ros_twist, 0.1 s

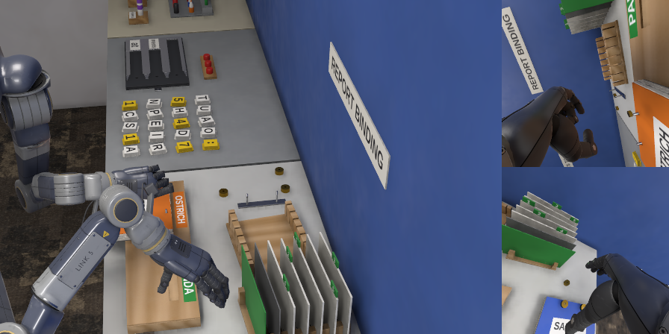R 539 -203 1095, 0 0 -100, 100 0 0, 96, tips 15 -12 123, 21 106 124, 4 106 125, -13 107 122, -28 104 102. L 375 223 1020, 27 87 -40, -96 23 -15, 17, tips 17 -24 106, 17 -69 107, 6 -44 74, -10 -40 66, -21 -40 59. Base. Camera 779 -1235 2135, -10 81 -58, 99 12 0

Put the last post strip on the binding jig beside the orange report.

right_twist: {linear: {x: 0.000, y: 0.000, z: 0.000}, angular: {x: 0.00, y: 0.00, z: 0.00}}
right_gripper: {position: 0.096}
right_thumb: {thumb_x: 0.000, thumb_y: 0.000, thumb_z: 0.000}
right_index: {index_x: 0.000, index_y: 0.000, index_z: 0.000}
right_middle: {middle_x: 0.000, middle_y: 0.000, middle_z: 0.000}
right_ring: {ring_x: 0.000, ring_y: 0.000, ring_z: 0.000}
right_little: {little_x: 0.000, little_y: 0.000, little_z: 0.000}
left_twist: {linear: {x: 0.159, y: 0.070, z: -0.017}, angular: {x: -0.65, y: -0.06, z: 0.91}}
left_gripper: {position: 0.018}
left_thumb: {thumb_x: 0.000, thumb_y: 0.000, thumb_z: 0.000}
left_index: {index_x: 0.000, index_y: 0.000, index_z: 0.000}
left_middle: {middle_x: 0.000, middle_y: 0.000, middle_z: 0.000}
left_ring: {ring_x: 0.000, ring_y: 0.000, ring_z: 0.000}
left_little: {little_x: 0.000, little_y: 0.000, little_z: 0.000}
cmd_vel: {linear: {x: 0.000, y: 0.000}, angular: {z: 0.00}}
